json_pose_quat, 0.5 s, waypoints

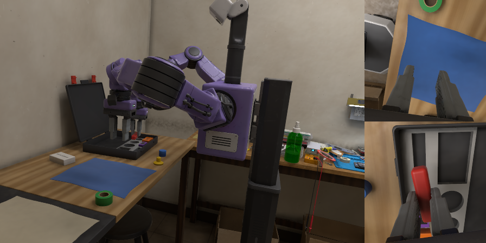R 482 -70 899, 0 0 -100, 97 22 0, 19. L 370 270 982, 0 0 -100, 100 7 0, 33. Base. Camera -71 1024 1226, 28 -94 -21, -95 -30 7
{"right": {"position": [0.482, -0.070, 0.899], "rotation": [0.002, 0.623, 0.782, 0.000], "gripper": 0.019}, "left": {"position": [0.370, 0.270, 0.982], "rotation": [0.001, -0.682, -0.731, 0.001], "gripper": 0.033}, "base": [0.000, 0.000, 0.000]}

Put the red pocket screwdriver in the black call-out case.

{"right": {"position": [0.471, -0.033, 0.874], "rotation": [-0.001, 0.682, 0.731, 0.003], "gripper": 0.000}, "left": {"position": [0.371, 0.269, 0.982], "rotation": [0.000, -0.685, -0.728, 0.001]}, "base": [0.000, 0.000, -0.001]}
